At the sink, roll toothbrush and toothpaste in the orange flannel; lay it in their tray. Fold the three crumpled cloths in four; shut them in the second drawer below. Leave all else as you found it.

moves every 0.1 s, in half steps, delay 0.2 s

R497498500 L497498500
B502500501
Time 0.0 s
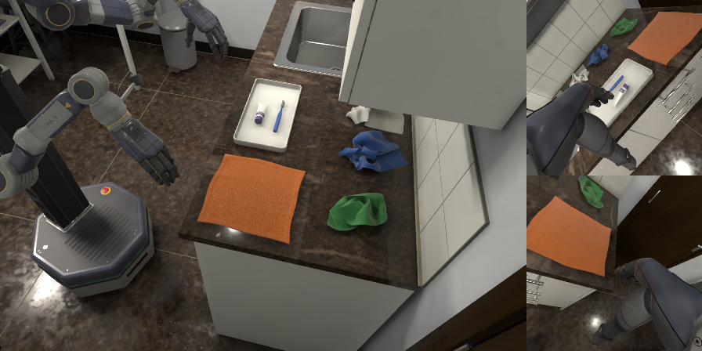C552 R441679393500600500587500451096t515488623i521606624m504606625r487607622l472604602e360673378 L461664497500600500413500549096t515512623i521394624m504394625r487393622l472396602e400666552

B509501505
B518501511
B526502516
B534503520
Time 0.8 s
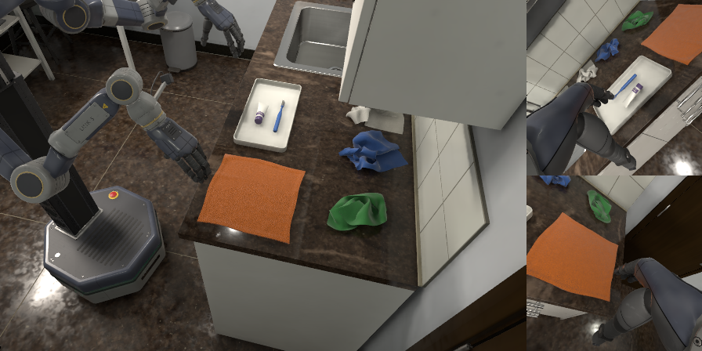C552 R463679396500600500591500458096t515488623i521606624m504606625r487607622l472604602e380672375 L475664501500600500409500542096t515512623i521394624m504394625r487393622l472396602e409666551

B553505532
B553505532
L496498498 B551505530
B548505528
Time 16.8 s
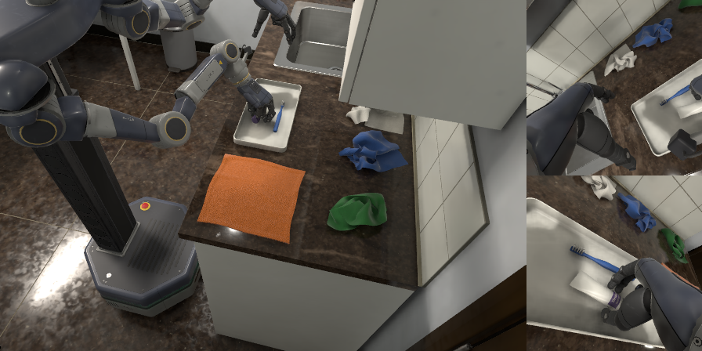C552 R505710477500600500591500460032t515523625i523570626m506571625r490540566l479539560e445674419 L514664519500600500402500522096t515512623i523394624m506394625r490460566l479461560e440666554

Rt500505500i500494500m500495500
Rt500500499i500499499m500495500
Rm500495500
Rt501506499i500495499m500499500r500500499
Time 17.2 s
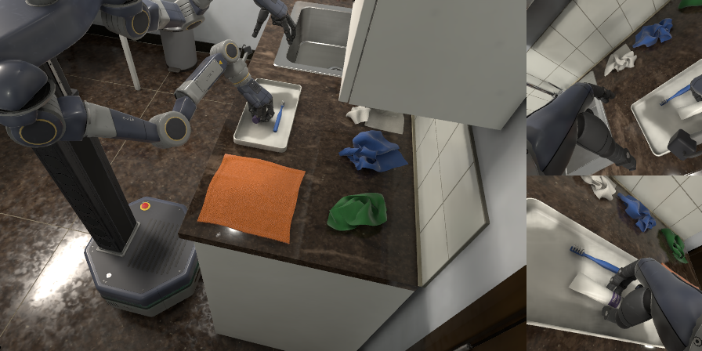C552 R505710477500600500591500460024t515526625i524565626m506565625r490540566l479539560e445674419 L514664519500600500402500522096t515512623i523394624m506394625r490460566l479461560e440666554

Rt501513498i499492499m500499499r500500498l500500498
R498498497t501518496i499490498m500497498r500500497
Rt501517495m500494497r500500497l501500497
Rt502516496i498490497r500500497
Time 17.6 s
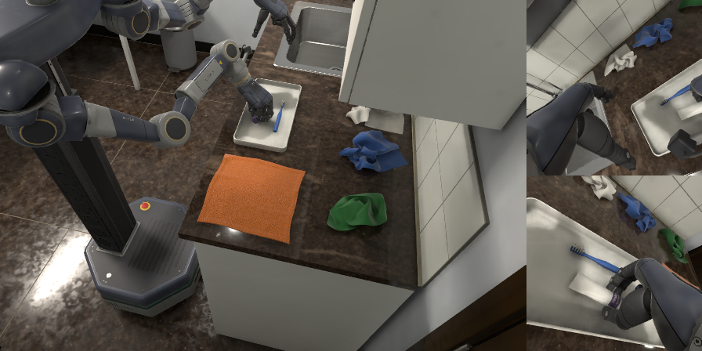C552 R505710477500600500591500460022t515526624i524564626m506563626r490540566l479539560e445674419 L514664519500600500402500522096t515512623i523394624m506394625r490460566l479461560e440666554

Rr500500497l501501497
Ri498490497r500500497
hold
Rr500500497l500500498
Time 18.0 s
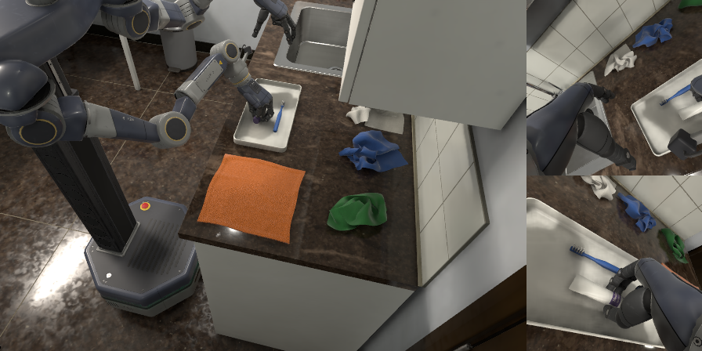C552 R505710477500600500591500460019t514529624i524563626m506563625r491540562l479540556e445674419 L514664519500600500402500522096t515512623i523394624m506394625r490460566l479461560e440666554

R497496500
R497492500
R498488497t503514496r499501498l500501498
R498486497
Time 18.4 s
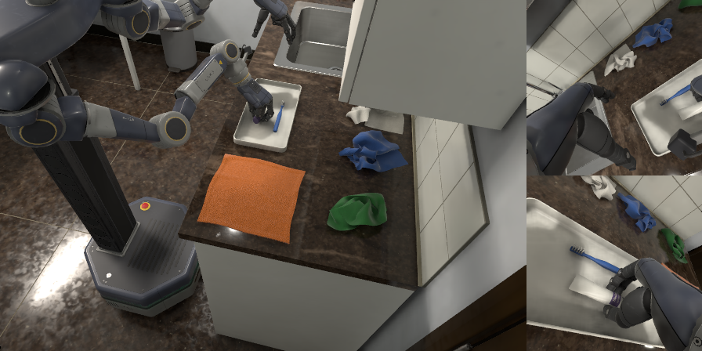C552 R505710477500600500591500460019t514529624i524563626m506563625r491540558l479540553e445674419 L514664519500600500402500522096t515512623i523394624m506394625r490460566l479461560e440666554

R498484497
R498482497r500502499l500501499
R498480497
R499478496
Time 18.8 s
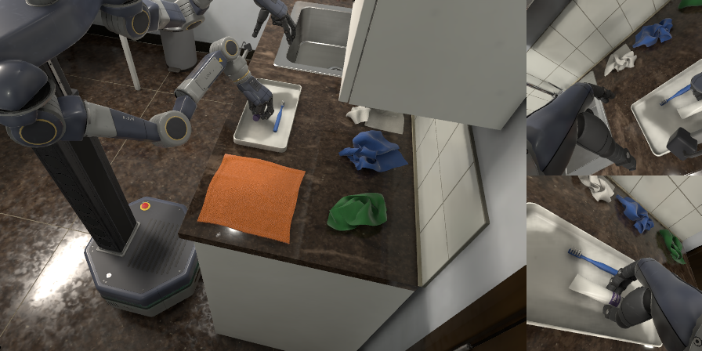C552 R505707477500600500591500460019t515529624i524563626m506563625r490541557l479541552e445673419 L514664519500600500402500522096t515512623i523394624m506394625r490460566l479461560e440666554

R498476494
R498478494
R498482494
R499486496
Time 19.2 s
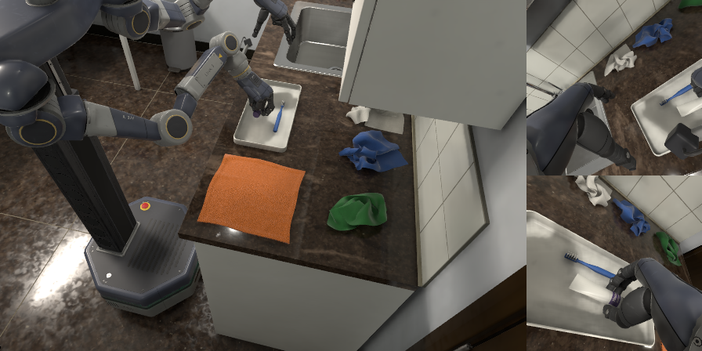C552 R505703476500600500592500460019t515529624i524563626m506563625r490542556l478542551e446672419 L514664519500600500402500522096t515512623i523394624m506394625r490460566l479461560e440666554

hold
hold
hold
R496494488
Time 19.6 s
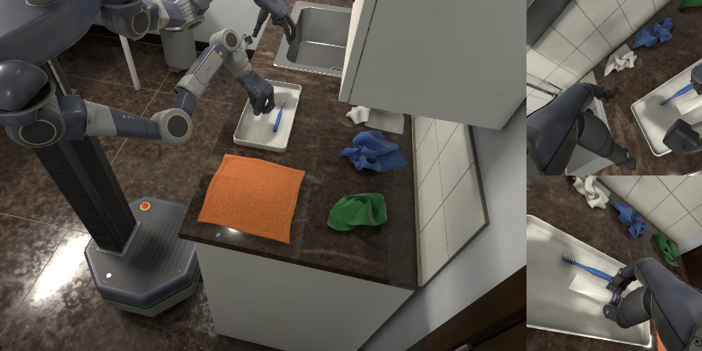C552 R506701476499600500591500460019t515529624i524563626m506563625r490542556l478542551e447671419 L514664519500600500402500522096t515512623i523394624m506394625r490460566l479461560e440666554

R496490475
R496486462 L498498497
R495484454t503514497i498489497e509510463
R494486449 L498498497
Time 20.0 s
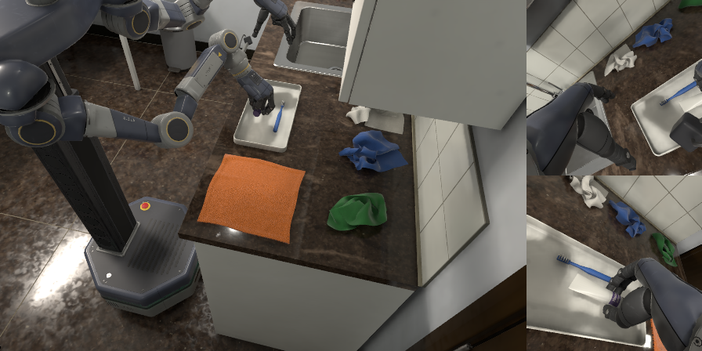C552 R505700473500600500592500460019t515529624i524563626m506563625r490542556l478542551e447672417 L514664519500600500402500522096t515512623i523394624m506394625r490460566l479461560e440666554

R494490446 L498498497
R495496444 L499498496
R494498439500498500500 L499498496t500496501i501503501m500504500
R492498433500494500500 L497500490t500493502i500506502r500500499l500500499
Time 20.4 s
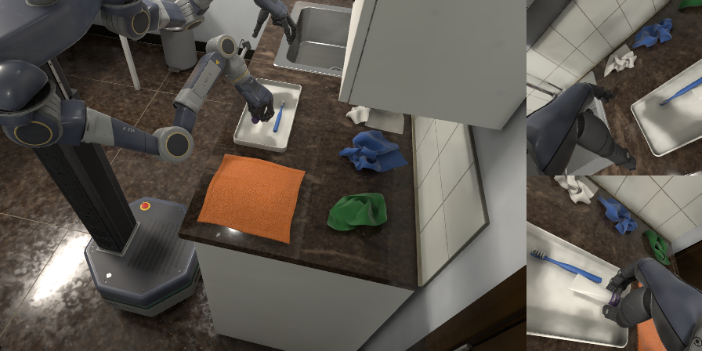C552 R505697461500600500591500460019t515528625i524563626m506562625r490542556l478542551e448675408 L514664519500600500402500522096t515512623i523394624m506394625r490460566l479461560e440666554

R491498426500492500500 L498502481t500498501i500506501r500501500
R492498420500492500500 L501506469t500496500r500501500
R492500418500490500500e485524434 L501512459t500487502i500504501m500506501r500500499l500500499
R490500417500490500500 L501516449t500497500i500501499m500503500r500499500l500501500
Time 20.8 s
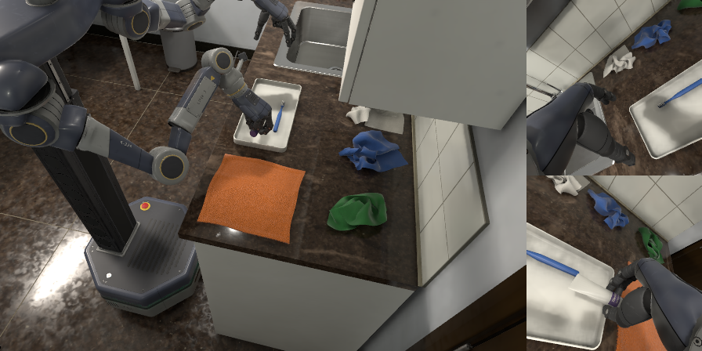C552 R504697446500600500593500464019t515528625i524563626m506562625r490542556l478542551e446682396 L514665516500600500402500522094t515508624i523401626m506398625r490460566l479461559e441666553

R490498417500490500500 L502518440t500495500i500505500m500508500l500500501
R491498422500490500500 L502522433t500500501i500499500m500501500l500500501
R491498426500492500500 L502524430t500487501i500506501m500508500r500500498l500499498e525504481
R490500434 L503526428t500501498i500506499m500505499r500501500l501500500
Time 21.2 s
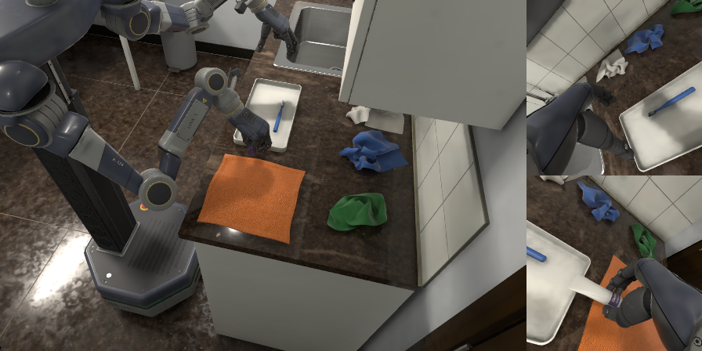C552 R502697430500600500595500470019t515528625i524563626m506562625r490542556l478542551e441688382 L515668506500600500402500522083t515502626i523404626m506402626r490460566l479461559e445668550

R491500442498498501500 L503528428500498500500t500498498i500508499m500511500r500500501
R492502446498498501500 L503528428t500500498i500507499m501505500r500500501l500501501
R493504448t503515496i499489496m500496499 L502528430t500492499i500506500m501508500
R492508450e474512472 L503528438t500490500m500505500
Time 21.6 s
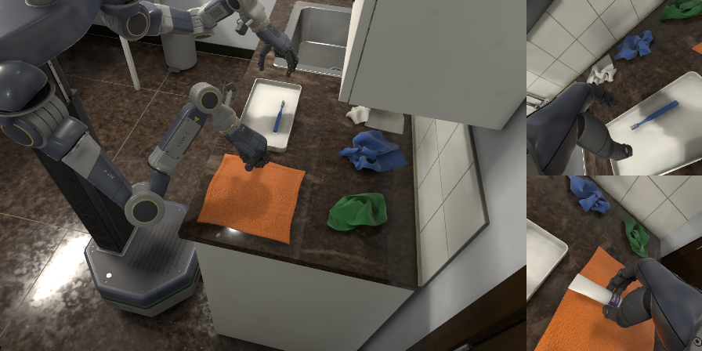C552 R501697414500600500597500475019t515528625i523563626m506562625r490542556l478542551e435692373 L516675488499600500402499521070t515497625i523412625m506412625r490460566l479461559e451669545

R492512453 L502528446t500489500i500508500m500508500
R491516459 L500526457t500491500i500505500m500505500
R492518466 L499526466t500497500i500505500m500505500
R493516475 L499526473t500497500i500505500m500505500
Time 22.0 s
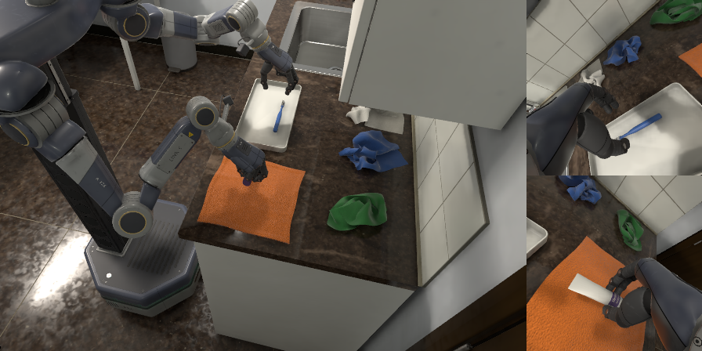C552 R499700403500600500597500475019t515528625i524562626m507563625r490542556l478542551e429695368 L518682475499600500402499521050t515485625i523420626m506420625r490460566l478461559e457672538

R497514482 L500526480t500496499i500503499m500503499e501508492
R497512490 L499528483t501481496i500509498m500509497r500500498l501499498e498508494
R496512495 L499530483t500498500i500501500m500501500r499500500l501500500
R497512500 L498530484t500494499i500504500m500504500r500500499l500500499
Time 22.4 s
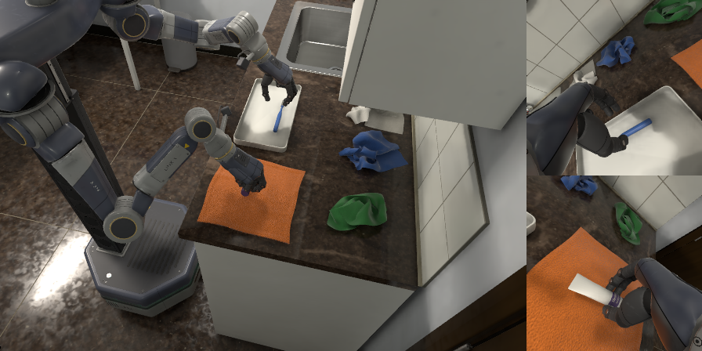C552 R499703398500600500597500475019t515528625i524562626m507563625r490542556l478542551e424698366 L518688470500600500402500521039t515480624i523425625m506426625r490460566l478461559e458674535

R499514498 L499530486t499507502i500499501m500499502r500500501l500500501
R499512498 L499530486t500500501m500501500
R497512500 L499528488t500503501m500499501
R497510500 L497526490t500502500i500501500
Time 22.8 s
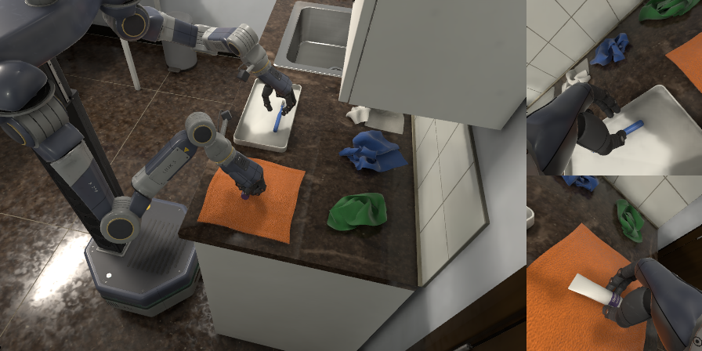C552 R499706398500600500597500475019t515528625i524562626m507563625r490542556l478542551e421699366 L518695466499600500402499521031t515475624i523429625m506429625r490460565l479461559e456678533

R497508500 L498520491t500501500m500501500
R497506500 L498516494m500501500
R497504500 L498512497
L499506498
